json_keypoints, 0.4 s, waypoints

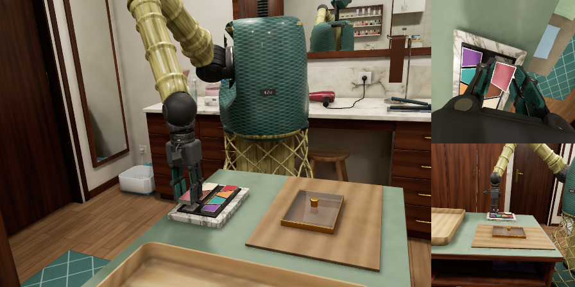R 697 -260 63, 0 0 -100, -37 -93 0, 38. Base. Camera 1572 -103 464, -95 -8 -29, -6 100 -7
{"arm": {"points": [696.5, -260.5, 183.0, 707.3, -233.6, 63.0, 685.9, -287.3, 62.9]}, "base": [0.0, 0.0, 0.000]}

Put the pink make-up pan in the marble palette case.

{"arm": {"points": [698.2, -258.1, 182.3, 705.8, -239.1, 62.2, 690.3, -278.1, 62.4]}, "base": [0.2, 0.0, 0.001]}
